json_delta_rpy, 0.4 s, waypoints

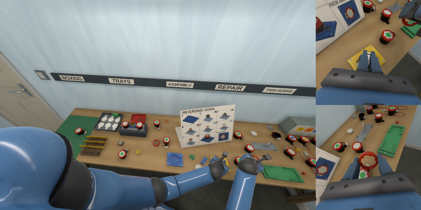R 569 -437 935, 61 -54 -58, -66 -75 0, 52. L 522 -272 881, 65 -42 -63, -55 -84 0, 10. Base. Head 20 44. Camera 107 28 1673, 68 25 -70, 34 -94 0

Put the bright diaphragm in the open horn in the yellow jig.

{"right": {"position": {"x": 0.0, "y": 0.2, "z": 0.0}, "grip": 0.46}, "left": {"position": {"x": 0.0, "y": 0.3, "z": -1.3}, "rotation": {"roll": 0.1, "pitch": 0.1, "yaw": 0.0}, "grip": 0.24}}
